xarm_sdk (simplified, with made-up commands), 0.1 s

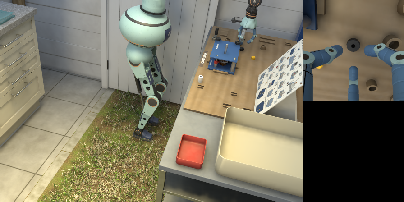R 557 -47 919, -1 0 -100, 33 94 -1, 40, tips 0 -28 146, 24 14 146, -25 14 147. Base. Camera 460 -1946 1755, -18 79 -59, 96 27 8
arm.set_servo_cartesian([557.0, -46.7, 918.8, -179.7, -0.7, 160.5])
arm.set_gripper_position(242)
arm.move_thumb(0.0, -28.2, 146.1)
arm.move_index(24.3, 14.3, 146.2)
arm.move_middle(-24.6, 14.0, 146.6)
base.move(0.0, 0.0, 0.0)

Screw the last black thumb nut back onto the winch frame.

arm.set_servo_cartesian([556.9, -46.7, 914.9, -179.7, -0.6, 160.3])
arm.set_gripper_position(243)
arm.move_thumb(0.0, -28.3, 146.1)
arm.move_index(24.4, 14.4, 146.1)
arm.move_middle(-24.7, 14.1, 146.6)
base.move(-0.1, -0.2, 0.0)
